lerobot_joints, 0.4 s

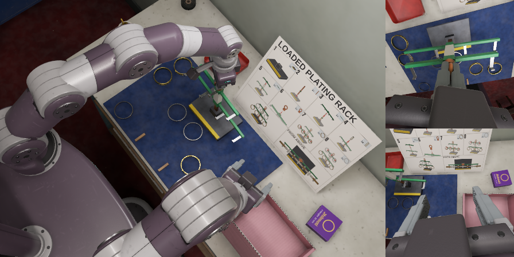R joints 3 15 30 130 -14 -40 1, 446 -177 321, 68 11 -72, 17 -99 0, 80. L joints -10 51 21 58 0 51 -14, 568 95 261, 0 0 -100, -41 -91 0, 7. Torso joints 889. Base. Camera 165 -273 1387, 21 26 -94, 78 -62 1
{"right_j1.pos": 3.2, "right_j2.pos": 15.4, "right_j3.pos": 30.3, "right_j4.pos": 130.5, "right_j5.pos": -13.7, "right_j6.pos": -40.0, "right_j7.pos": 1.3, "right_grip.pos": 85, "left_j1.pos": -10.5, "left_j2.pos": 50.5, "left_j3.pos": 21.2, "left_j4.pos": 57.7, "left_j5.pos": 0.1, "left_j6.pos": 50.7, "left_j7.pos": -13.7, "left_grip.pos": 7, "t1.pos": 888.7, "forward.pos": 0.0, "left.pos": 0.0, "turn_left.pos": 0.0}

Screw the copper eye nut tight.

{"right_j1.pos": 3.2, "right_j2.pos": 15.4, "right_j3.pos": 30.3, "right_j4.pos": 130.4, "right_j5.pos": -13.7, "right_j6.pos": -39.9, "right_j7.pos": 1.3, "right_grip.pos": 85, "left_j1.pos": -10.6, "left_j2.pos": 50.9, "left_j3.pos": 20.9, "left_j4.pos": 57.5, "left_j5.pos": -0.3, "left_j6.pos": 50.7, "left_j7.pos": -64.8, "left_grip.pos": 0, "t1.pos": 888.6, "forward.pos": 0.0, "left.pos": -0.1, "turn_left.pos": 0.0}
